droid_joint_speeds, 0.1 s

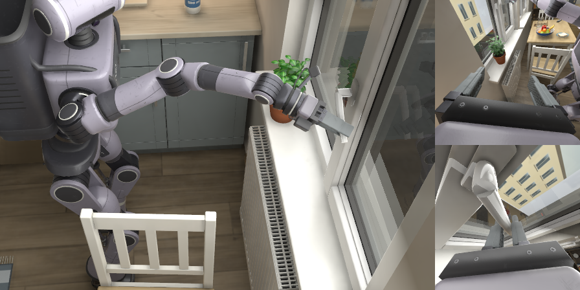R joints 112 -12 87 51 98 37 -78, 709 -472 1320, 84 -47 -26, -6 -57 82, 21. L joints 64 64 -10 84 124 -95 126, 431 355 1265, 34 -86 -37, -92 -23 -31, 94. Torso joints 381. Camera 298 -1281 2257, 9 64 -76, 99 -10 3

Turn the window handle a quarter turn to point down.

[0.12, 0.00, 0.19, 0.01, 0.09, 0.35, 0.38, 1.00, 0.00, 0.00, 0.00, 0.00, 0.00, 0.00, 0.00, 0.00, 0.000]
